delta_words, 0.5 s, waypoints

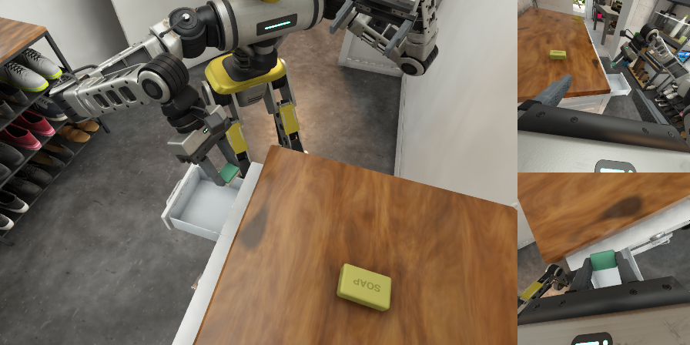R -64 469 326, 41 88 -24, -51 0 -86, 41. L 204 311 543, -59 33 -73, -78 0 63, 110. Camera 1422, 0 82 57, 100 0 0

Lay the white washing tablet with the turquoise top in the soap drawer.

R left 24 down 118 away 12 ccw 12 close 8 L right 0 tipaway 0
